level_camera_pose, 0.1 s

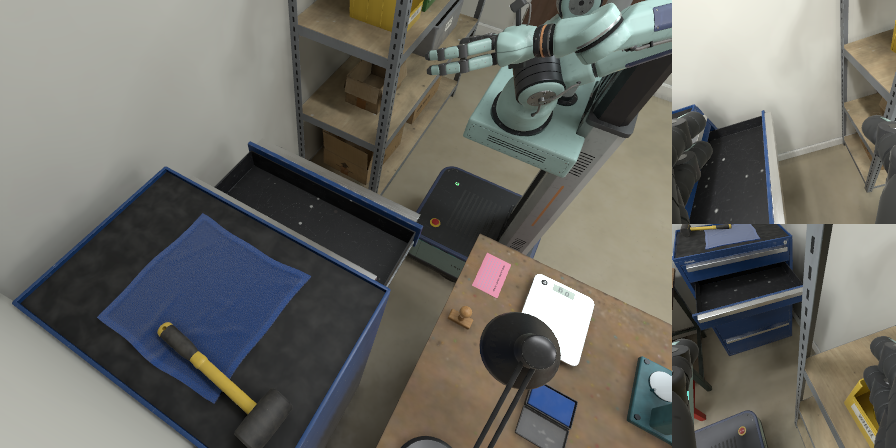R 383 580 1312, -65 55 -53, -58 9 81, 152, tips 0 -92 177, 15 90 178, -15 90 178. L 277 547 825, -75 46 47, 61 21 77, 144, tips 0 85 177, 15 -82 178, -15 -82 178. Camera 1811, 2 84 55, 100 -3 0
R596645578435555447442509581152t500500500i500500500m500500500 L569637456425546547561521577144t500500500i500500500m500500500

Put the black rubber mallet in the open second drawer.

L563641446418545535548519586128t500491500i500510500m500510500
